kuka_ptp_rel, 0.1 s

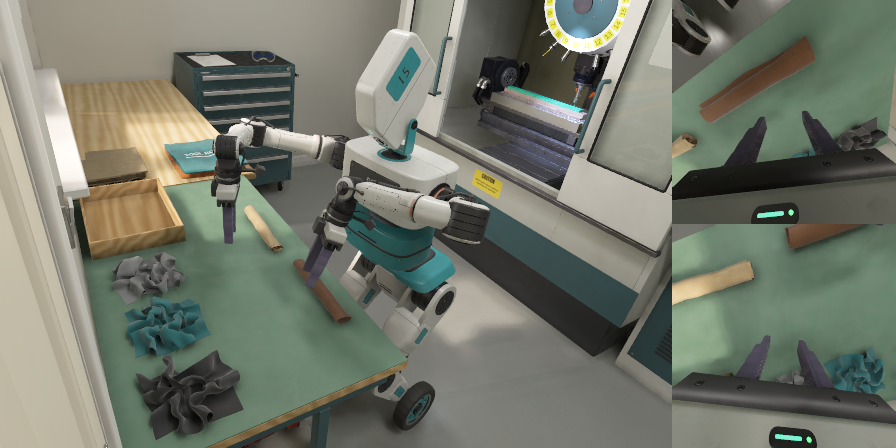R joints 104 35 -87 84 -80 100 -93, 514 -185 123, 2 2 -100, 60 80 3, 51. L joints 119 33 -103 122 92 -73 55, 427 74 101, 36 -11 -93, 53 84 11, 67. Torso joints 229. Base. Camera 1052 808 837, -59 -62 -51, -75 65 8

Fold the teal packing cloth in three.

R: PTP_REL {A1 -0.08, A2 -0.98, A3 -0.25, A4 -0.68, A5 -0.16, A6 -0.57, A7 3.83}
L: PTP_REL {A1 -0.22, A2 0.13, A3 -0.52, A4 -2.89, A5 1.96, A6 0.18, A7 -7.18}
L: GRIP(64.8)
